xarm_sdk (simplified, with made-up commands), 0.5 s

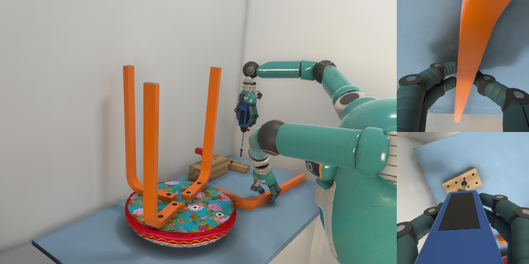R 391 -601 224, 2 -2 -100, -75 66 -2, 36, tips 0 -26 145, 12 27 146, -12 28 147. L 267 -311 23, -24 -40 -88, 85 -53 0, 13, tips 0 17 145, 12 -13 146, -12 -13 146. Base. Camera 364 1021 663, 13 -95 -30, -98 -16 7
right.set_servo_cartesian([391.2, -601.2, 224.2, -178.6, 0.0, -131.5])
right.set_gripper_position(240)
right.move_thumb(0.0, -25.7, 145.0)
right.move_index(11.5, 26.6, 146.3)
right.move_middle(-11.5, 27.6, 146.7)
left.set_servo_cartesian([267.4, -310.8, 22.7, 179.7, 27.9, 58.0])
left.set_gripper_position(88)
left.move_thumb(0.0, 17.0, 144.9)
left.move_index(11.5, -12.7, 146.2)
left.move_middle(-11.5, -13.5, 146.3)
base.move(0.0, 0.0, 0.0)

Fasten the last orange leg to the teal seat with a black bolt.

right.set_servo_cartesian([390.9, -600.9, 225.7, -178.6, 0.0, -131.5])
right.set_gripper_position(138)
right.move_thumb(0.0, 3.8, 132.2)
right.move_index(11.5, 2.7, 137.3)
right.move_middle(-11.5, 3.6, 138.3)
left.set_servo_cartesian([266.8, -310.5, 44.7, 179.6, 28.2, 57.9])
left.set_gripper_position(0)
left.move_thumb(0.0, -11.7, 129.4)
left.move_index(11.5, 8.1, 136.5)
left.move_middle(-11.5, 7.9, 136.5)
base.move(0.0, 0.1, 0.0)
